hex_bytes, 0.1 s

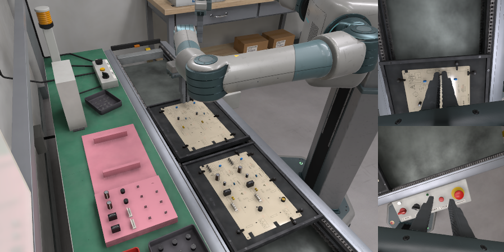R 53 511 1291, 0 100 0, 4 0 100, 36. L -9 645 996, 0 100 0, 87 0 49, 6. Base. Camera 662, 1 62 79, 100 -1 0

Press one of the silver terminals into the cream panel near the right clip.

800800800800800800B7F7F8804806800800800FFD800800800
